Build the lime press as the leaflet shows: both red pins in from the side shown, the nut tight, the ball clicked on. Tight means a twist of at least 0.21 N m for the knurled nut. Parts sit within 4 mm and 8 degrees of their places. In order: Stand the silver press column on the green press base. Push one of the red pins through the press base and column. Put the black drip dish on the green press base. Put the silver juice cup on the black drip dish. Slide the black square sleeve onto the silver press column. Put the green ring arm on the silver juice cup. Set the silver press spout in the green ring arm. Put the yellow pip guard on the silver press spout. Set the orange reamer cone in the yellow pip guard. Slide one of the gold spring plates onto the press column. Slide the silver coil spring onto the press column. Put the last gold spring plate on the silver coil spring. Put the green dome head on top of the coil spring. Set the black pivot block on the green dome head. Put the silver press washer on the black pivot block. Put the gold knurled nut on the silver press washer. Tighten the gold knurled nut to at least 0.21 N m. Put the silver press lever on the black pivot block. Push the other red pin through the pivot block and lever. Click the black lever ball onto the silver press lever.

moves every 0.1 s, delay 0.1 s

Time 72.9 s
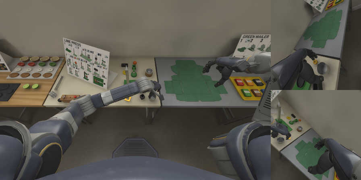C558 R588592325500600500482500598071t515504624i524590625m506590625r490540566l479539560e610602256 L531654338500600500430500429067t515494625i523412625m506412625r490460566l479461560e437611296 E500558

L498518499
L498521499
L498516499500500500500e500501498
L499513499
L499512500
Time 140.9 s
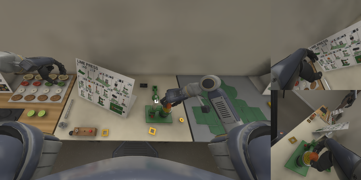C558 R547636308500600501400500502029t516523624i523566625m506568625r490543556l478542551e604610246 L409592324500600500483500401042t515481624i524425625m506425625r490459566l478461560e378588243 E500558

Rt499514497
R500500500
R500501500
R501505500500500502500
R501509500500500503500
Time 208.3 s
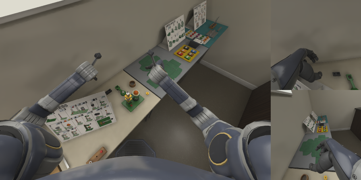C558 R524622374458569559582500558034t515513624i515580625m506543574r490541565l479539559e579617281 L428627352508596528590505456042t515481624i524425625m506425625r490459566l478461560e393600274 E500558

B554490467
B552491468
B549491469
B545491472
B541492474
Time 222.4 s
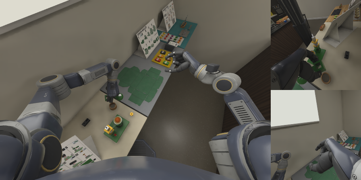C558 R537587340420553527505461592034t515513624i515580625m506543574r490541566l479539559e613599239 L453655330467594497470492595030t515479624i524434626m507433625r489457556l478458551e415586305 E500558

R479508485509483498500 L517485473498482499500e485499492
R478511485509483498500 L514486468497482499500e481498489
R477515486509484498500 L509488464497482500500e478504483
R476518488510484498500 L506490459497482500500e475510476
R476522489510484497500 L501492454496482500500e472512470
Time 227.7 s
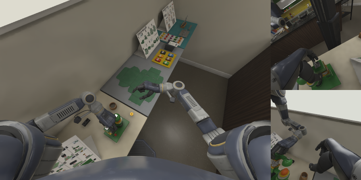C558 R502635325425564482434432532034t515513624i515580625m506543574r490541566l479539559e588621259 L457663282493598484414502550049t515486624i524422626m506423625r490459560l478459554e385600255 E500558

Lr500500502
Ll501501503
Lr500500502
Lr500500502
L501498499
L501490500r500501501
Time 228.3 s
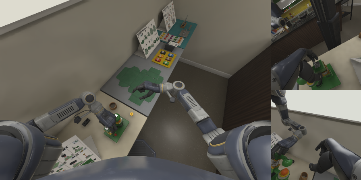C558 R502635325425564482434432532034t515513624i515580625m506543574r490541566l479539559e588621259 L457663282493598484414502550048t515485624i524422626m506422625r490459565l479461559e385600255 E500558

L502480502
L502474503e496491510
L502471503
L502467502
L501465500
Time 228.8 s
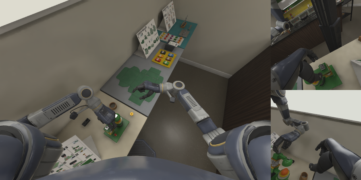C558 R502635325425564482434432532034t515513624i515580625m506543574r490541566l479539559e588621259 L458650284493598484414502550048t515485624i524422626m506422625r490460566l479461559e384596258 E500558

L501469499
L500476499
L500487499
hold
hold
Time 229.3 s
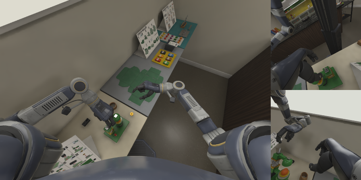C558 R502635325425564482434432532034t515513624i515580625m506543574r490541566l479539559e588621259 L458638284493598484414502550048t515485624i524422626m506422625r490460566l479461559e382592261 E500558

hold
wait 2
B500500505
B499499513
B497498523
B496498532
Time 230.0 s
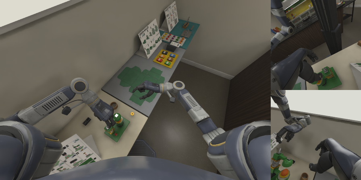C558 R502635325425564482434432532034t515513624i515580625m506543574r490541566l479539559e588621258 L458638284493598483414502550048t515485624i524422626m506422625r490460566l479461559e382592261 E500558

B496498541
B495497549
B494497557
B494496563
B493496569
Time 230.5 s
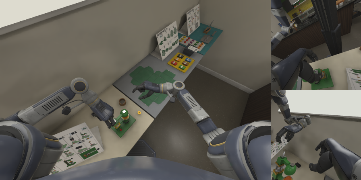C558 R502635325425564482434432532034t515513624i515580625m506543574r490541566l479539559e589621257 L458638284493598484414502550048t515485624i524422626m506422625r490460566l479461559e383592264 E500558

B492495573
B492495577
B492495579
B492495580
B492495580
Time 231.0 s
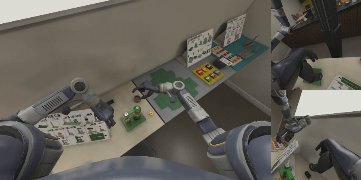C558 R502635325425564482434432532034t515513624i515580625m506543574r490541566l479539559e589621256 L458638284493598484414502550048t515485624i524422626m506422625r490460566l479461559e383592265 E500558

B492495580
B492495577
B493495573
B493495569
B493496564
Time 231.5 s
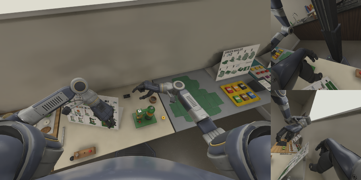C558 R502635325425564482434432532034t515513624i515580625m506543574r490541566l479539559e589621257 L458638284493598484414502550048t515485624i524422626m506422625r490460566l479461559e383592264 E500558

B494497557
B495497550
B496497542
B497498533
B498499524
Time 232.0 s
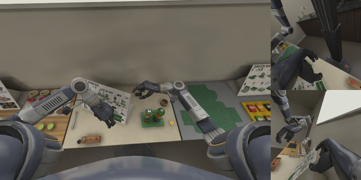C558 R502635325425564482434432532034t515513624i515580625m506543574r490541566l479539559e589621258 L458638284493598484414502550048t515485624i524422626m506422625r490460566l479461559e383592262 E500558

B498499515
hold
hold
hold
hold
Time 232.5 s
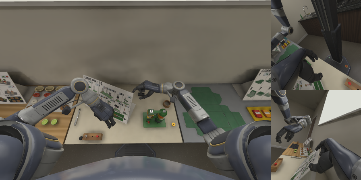C558 R502635325425564482434432532034t515513624i515580625m506543574r490541566l479539559e588621259 L458638284493598484414502550048t515485624i524422626m506422625r490460566l479461559e382592261 E500558

hold
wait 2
Rt500497501i501505501m500500505
Rt500489501i503513501m499506525
Rt500480500i505517500m499531545
Rt500479498i506519498m501557543
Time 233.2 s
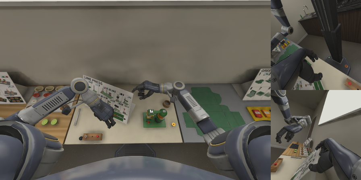C558 R502635325425564482434432532040t515509625i516586626m505543583r490541566l479539559e588621259 L458638284493598484414502550048t515485624i524422626m506422625r490460566l479461559e382592261 E500558

Ri502508499m503549525
Rt500493498i503507498m500531504
Rm500515499
Rm499509500
Ri501501500
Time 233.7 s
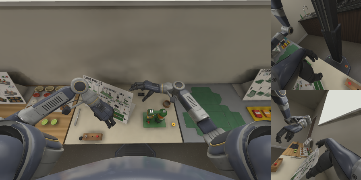C558 R502635325425564482434432532096t515488623i523605624m507601625r490541566l479539559e588621259 L458638284493598484414502550048t515485624i524422626m506422625r490460566l479461559e382592261 E500558

R501501500500501500500t500505501i500490501m500493500
R504507503498504498500t500512502i500483502m500488500
R508513506496508495500t500515501m500488500
R512515513495512493500t500513500i500488500m500488500
R514514519495515492500t500510500i500489500m500488500
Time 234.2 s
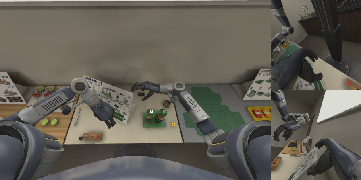C558 R504638327426566485434435538080t515499625i524591626m506595625r490541566l479539559e588621257 L458638284493598484414502550048t515485624i524422626m506422625r490460566l479461559e382592261 E500558

R515514523494515492500t500512500i500489500m500488500e508495501
R514513525493515492500t500512500i500495500m500488500
R513513526493515492500i500495500m500495500
R511514526494516492500t500503500m500496500
R509516524494516491500t500499500i500499500m500499500
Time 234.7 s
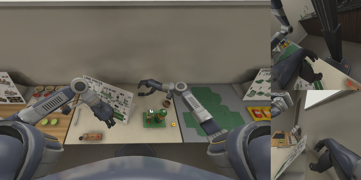C558 R511646340434575495439451563047t515516624i524579626m506578625r490541566l479539559e592619257 L458638284493598484414502550048t515485624i524422626m506422625r490460566l479461559e382592261 E500558

R507518523493515491500t500504499i500497499m500496499l500500499
R506521522493515492500t500500499i500499500m500499500l500500501e508489519
R505523521493516492500t500505500i500496500m500498500l500500499e507488520
R503525519493516491500t500499500i500501500m500501500l500500501
R500527517493515492500i500501500
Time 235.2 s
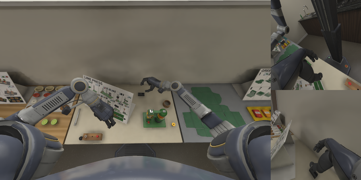C558 R516658354447585502455470584042t515518624i524575625m506575625r490541566l479539559e595614266 L458638284493598484414502550048t515485624i524422626m506422625r490460566l479461559e382592261 E500558

R499530516494515492500m500501500
R497533514494516491500
R495536512493516491500
R494539511493516492500
R494542508493515492500
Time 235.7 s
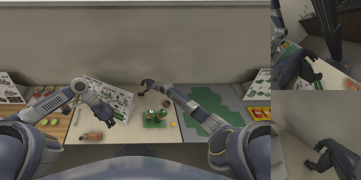C558 R515675363461592503477487596044t515518624i524576625m506576625r490541566l478539560e586617273 L458638284493598484414502550048t515485624i524422626m506422625r490460566l479461559e382592260 E500558

R493542505493514492500
R494536503494512493500
R495526501496509495500
R498514499498505497500
hold
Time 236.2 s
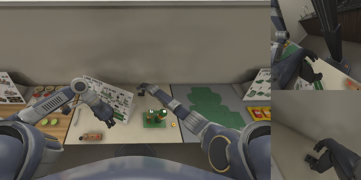C558 R512695367473596500499500600044t515517624i524576625m506576625r490541566l478539560e569621278 L458638284493598484414502550048t515485624i524422626m506422625r490460566l479461559e382592260 E500558

hold
R501499499
R501502500
R501511501
R502519501501501500500
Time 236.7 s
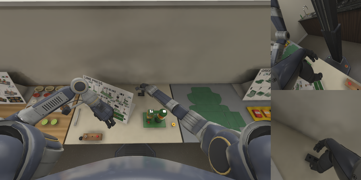C558 R512696367475597500500500600044t515517624i524576625m506576625r490541566l478539560e568621279 L458638284493598484414502550048t515485624i524422626m506422625r490460566l479461559e382592260 E500558

R502519500
R501515499
R501512500
R501510499
R501505499
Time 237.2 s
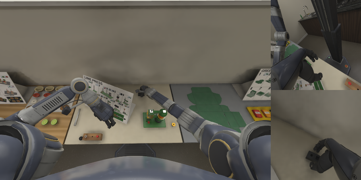C558 R512706368474597501501500600044t515517624i524576625m506576625r490541566l478539560e564621282 L458638284493598484414502550048t515485624i524422626m506422625r490460566l479461559e382592260 E500558

hold
hold
Ri500499500
Rt500505500i500495500m500495500
hold
Ri500495500m500495500
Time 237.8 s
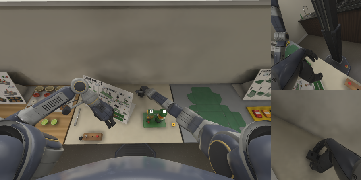C558 R512707368475597501501499600039t515520624i524573625m506574625r490541566l478539560e563621282 L458638284493598484414502550048t515485624i524422626m506422625r490460566l479461559e382592260 E500558

Rt500503500i500495500m500495500
Ri500495500m500495500
Rt500503500i500495500m500495500
Rt500503500i500495500m500495500
Rt500503500i500495500m500495500
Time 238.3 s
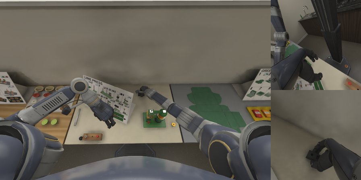C558 R512707368475597501501499600027t515524624i524566626m506566625r490541566l478539560e563621282 L458638284493598484414502550048t515485624i524422626m506422625r490460566l479461559e382592260 E500558

Rt500499500i500497500m500495500
Rt500505499i500498499m500498499l500500499
Rt501514497i499495498m500496498r500500498l501500497
Rt502522494i499491497m500493496r500500497
Rt502521494m499492496l501501497
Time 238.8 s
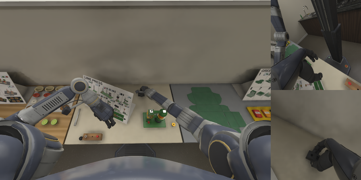C558 R512707368475597501501499600023t515526624i524563625m506563625r490541565l479539558e563621282 L458638284493598484414502550048t515485624i524422626m506422625r490460566l479461559e382592260 E500558

Rt502521494i498489497m499490496r500500497l501500497
Rr500500497l500500498
Rl500500498
Rr500500497l500500498
R501493499e505498502
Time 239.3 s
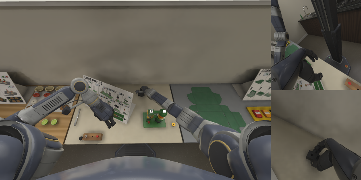C558 R512707368475597501501499600022t515526624i523563625m506563625r490541560l479540554e563621282 L458638284493598484414502550048t515485624i524422626m506422625r490460566l479461559e382592260 E500558

R500483499r500501497l500501498
R500474499
R499469498
R498461498r499501499l500501499
R498453498e514498497
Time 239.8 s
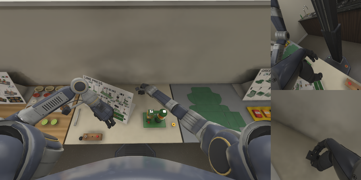C558 R512695368475597501502499600022t515526624i523563626m506563625r491541557l479541552e567621279 L458638284493598484414502550048t515485624i524422626m506422625r490460566l479461559e382592260 E500558

R498449498
R498448499
R497447499499499500500
R497447499e509490511
R498447499e509488514
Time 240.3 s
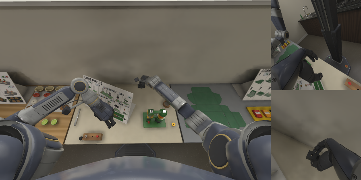C558 R510667367475597501501500600022t515526624i523563626m506563625r490542557l478541551e573620278 L458638284493598484414502550048t515485624i524422626m506422625r490460566l479461559e382592260 E500558

R498447499e507487516
R497447498r500501499e506486518
R497448498e504484520
R498456499e503485518
R499466499e502487515
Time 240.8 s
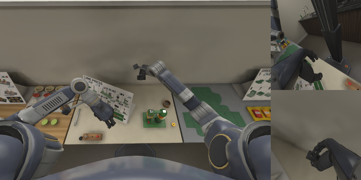C558 R509639367475597501501500600022t515526624i523563626m506563625r490543556l478541551e577613287 L458638284493598484414502550048t515485624i524422626m506422625r490460566l479461559e382592260 E500558

R499479499
hold
hold
hold
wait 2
B499500500
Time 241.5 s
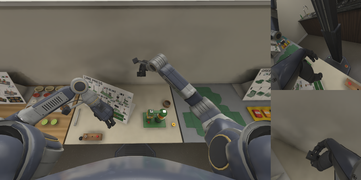C558 R509632367475597500501500600022t515526624i523563626m506563625r490543556l478541551e578610291 L458638284493598484414502550048t515485624i524422626m506422625r490460566l479461559e382592260 E500558

B493497500
B482493501
B470489502
B459486502
R503496492 B451483502
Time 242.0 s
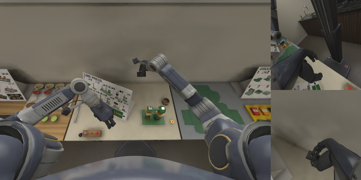C559 R509633365475597500501500600022t515526624i523563626m506563625r490543556l478541551e578610290 L459638282493598483414502550048t515485624i524422626m506422625r490460566l479461559e382592259 E500558

B445480502
B441479502
B441479502
B443480502
B447481502
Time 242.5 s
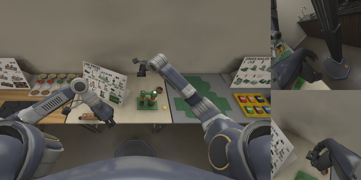C558 R509632367475597500501500600022t515526624i523563626m506563625r490543556l478541551e576610294 L458638284493598484414502550048t515485624i524422626m506422625r490460566l479461559e381592264 E500558

B454483502
B463486502
B473491501
B485495501
hold
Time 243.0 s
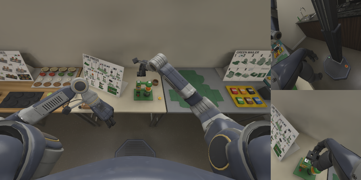C558 R508632368474597501501500600022t515526624i523563626m506563625r490543556l478541551e576610294 L458638285492598484414502550048t515485624i524422626m506422625r490460566l479461559e381593264 E500558

hold
hold
hold
hold
Rt501521494
